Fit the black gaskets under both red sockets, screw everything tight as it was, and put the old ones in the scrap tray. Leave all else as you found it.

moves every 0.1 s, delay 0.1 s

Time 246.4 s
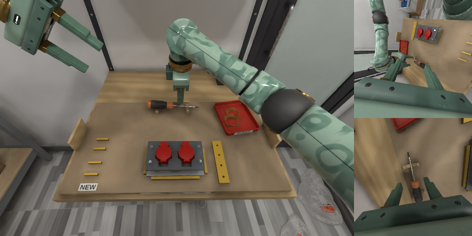C550 R500598361500599514500514401056e552559306 L454544329571571501429571498060e373530275 E500550

R495507501500499500497
R489516502
R484523503500500500494
R484526504501501500493
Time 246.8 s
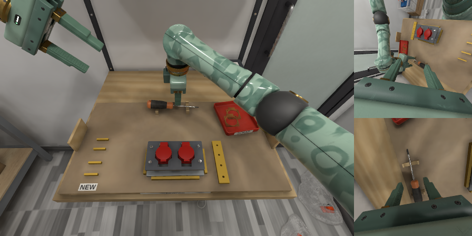C549 R497602362500599513501513401049e550560306 L454544329570571501429570498060e373530275 E500550

R487525503
R492522503
R497519503
R499517502
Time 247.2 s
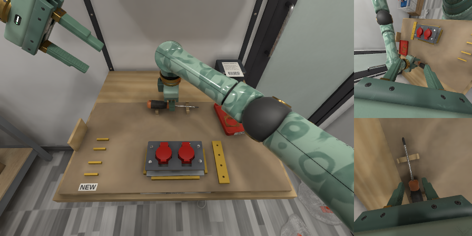C549 R492612364500599514500514401046e542562304 L454544329570571501429570498060e373530275 E500550

R500510501
R500503500500500500497
hold
hold
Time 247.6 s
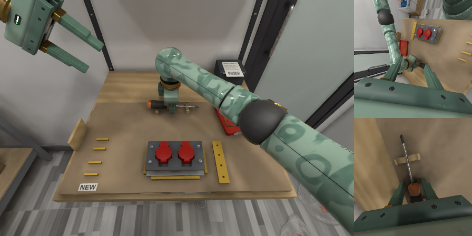C549 R492616364500599514500514401043e541563303 L454544329570571501429570498060e373530275 E500550

R500499500500500500460
R500499500500500500460
R500499500500500500490
R500499499500500500490
R500499499500500500490
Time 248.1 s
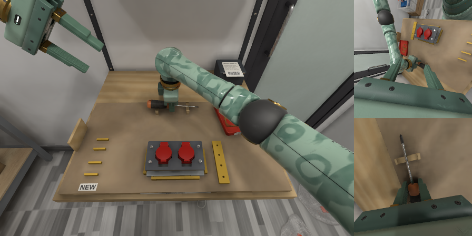C550 R492616364500599514500514401027e541563303 L454544329570571501429570498060e373530275 E500550

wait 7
R500498499
hold
hold
hold
R501488500 L506503499
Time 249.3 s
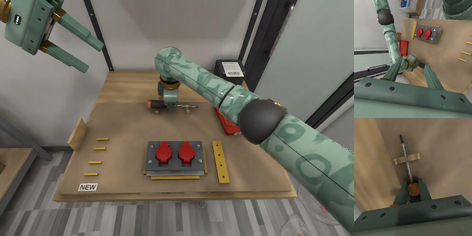C549 R492616364500599513500513401027e541563303 L454544329570571501429570498060e373530275 E500550

R501475499 L512506499
R501465494500500503500 L518510499
R500462488499499507500 L522513499
R501462477497498513500 L526515498
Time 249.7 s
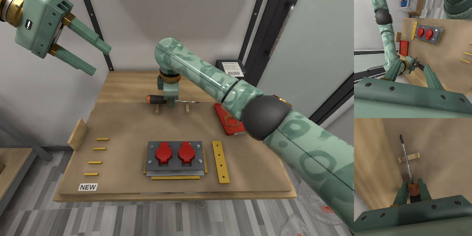C550 R492607363498599514500514401027e544561304 L458546329570571501429570498060e375530277 E500550

R502463466495498519500 L529516498
R503466458495497524500 L530517498
R503468455494497526500 L529516499
R502470454494497526500 L526515499
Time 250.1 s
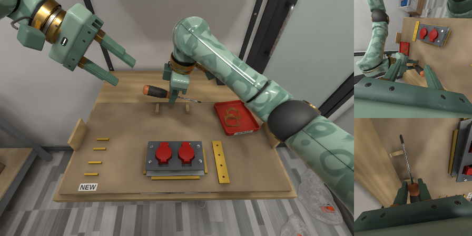C549 R493592351473596510500510400027e560566304 L470553329570571501429570498060e379533282 E500550

R502471456494496524500 L523513499501500499500
R502476464495497520500 L518510499
R501481473496498515500 L513507499
R500489485497498509500 L507503499
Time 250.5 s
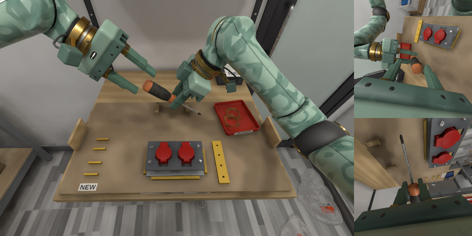C549 R494580334443582502502503400027e575574298 L479559329571571501429571499060e383536287 E500550

hold
hold
hold
L500500499
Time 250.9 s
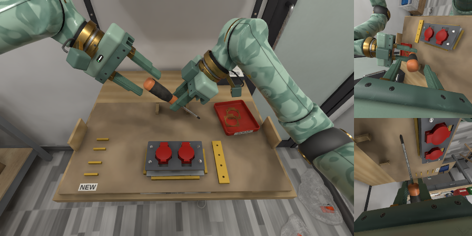C550 R494578331437577498503501400027e577576296 L481560329571570501430571499060e384536288 E500550

hold
L505504500500500500494
L513512501500499501500
L520518501500499501494
L522520500
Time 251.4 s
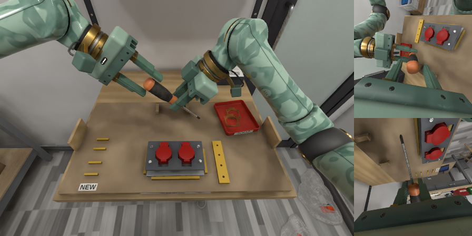C549 R494578331437577499503501400027e577576296 L484562329571571502429571498054e386537289 E500550

R500499499 L521519500501500500496
L518518500
L513514500
hold
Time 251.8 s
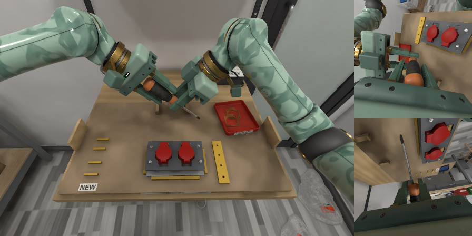C549 R494578330437577499503501400027e577576296 L492571329570571502429570499044e391541293 E500550

L501501499
hold
L501500499500500500460
L501500499500500500460
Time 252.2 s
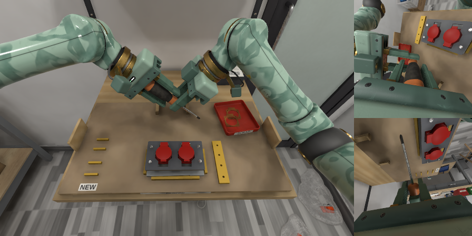C549 R494578330437577499503501400027e577576296 L494572330570571502429570499044e392542294 E500550

L501500499500500500462
hold
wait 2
R500499499500501500519
hold
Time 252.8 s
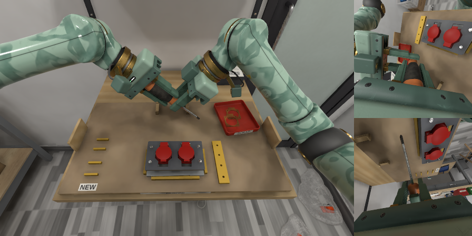C549 R494578330437577498503501400027e577576296 L494572330570571502429570499031e392542294 E500550

R500500500 L500499500
R500500500
hold
hold
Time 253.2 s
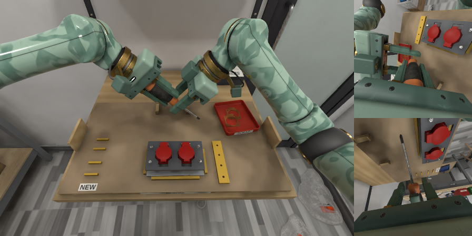C550 R494578330437577499503501400046e577576296 L494572330570571502429570499031e392542294 E500550

R504495499
R510487499
R519478499499500500503e514487503
R527471499498502501500
R533473495491508502500
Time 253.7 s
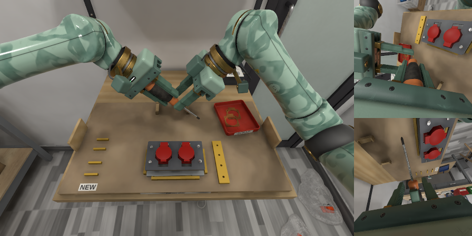C549 R498573330437577499502500400047e581573297 L494572330570571502429570499031e392542294 E500550

R535485489480518503500
R534498485472525505497 L501497498503503501500
R532506483468529506500e539504473 L503493497508508503500
R532510482465531506500e538507467 L506491495512513506500
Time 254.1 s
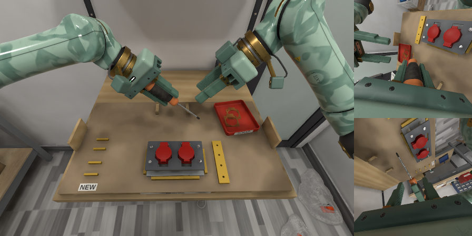C549 R512566327432574496480476405046e596567293 L494572329570571502429570501031e392541294 E500550

R531512482465531506500 L509493493512515509500
R531512483465531506496 L511496490512515513500
R531511484465531506500 L513497488511515515500
R526516485468529505500 L515498487510516517500
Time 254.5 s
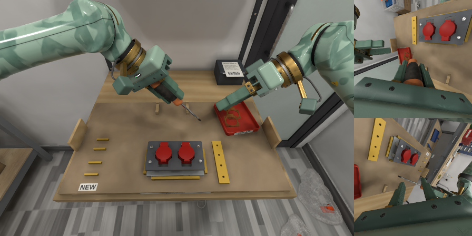C549 R527571319423563494446430453042e616569273 L498570326558581502422555530031e401534299 E500550

R519526487473525504500 L516499486509517519500
R509536492482517503500 L517500486508517520500
R499542496491508502500e499518482 L517500486506518520500
R493540498e492522491 L516500486505518519500
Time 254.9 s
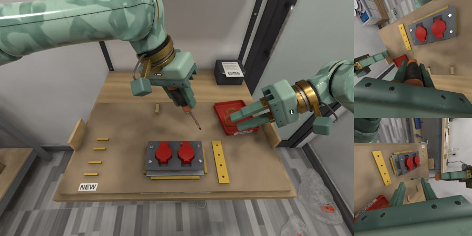C549 R534581315418558499442418496042e622569262 L504570321537593501421531553031e413526304 E500550

R492532499 L515500486504518517500
R494520500 L513500487503519516500
R498508499 L511500489502519514500
R500502499 L509501492501519510500
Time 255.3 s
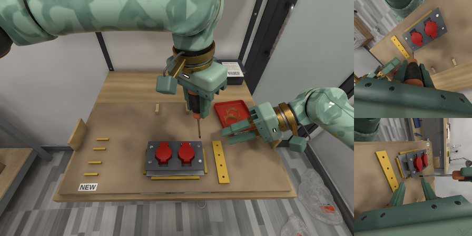C549 R531595315418557499443418499042e620576259 L511570316512599500433508574031e432517306 E500550

L506501494501519507500
L503501496501515504500
hold
L500500499500502500500
